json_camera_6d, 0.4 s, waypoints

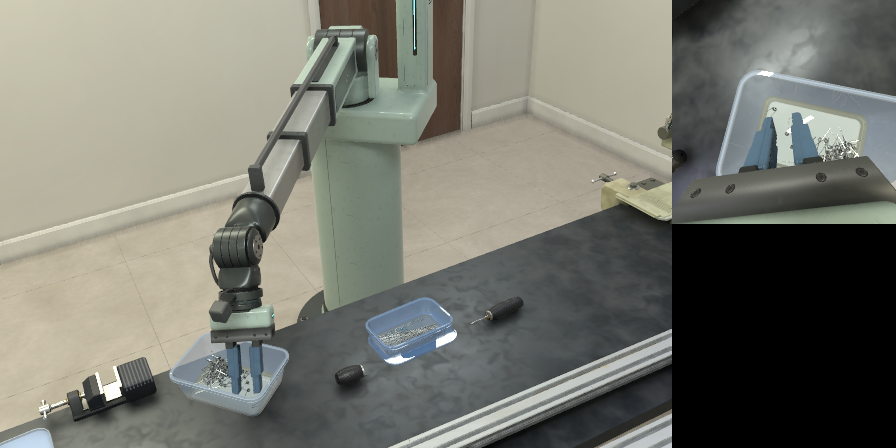R -142 256 1082, 7 100 2, -100 6 4, 22. Camera 792, -7 -85 -52
{"arm": {"position": [-0.142, 0.256, 1.082], "rotation": [-0.039, 0.026, -0.999, -0.997, 0.064, 0.040], "gripper": 0.022}}

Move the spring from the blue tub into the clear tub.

{"arm": {"position": [-0.134, 0.189, 1.061], "rotation": [-0.024, -0.144, -0.989, -0.997, 0.081, 0.012], "gripper": 0.022}}
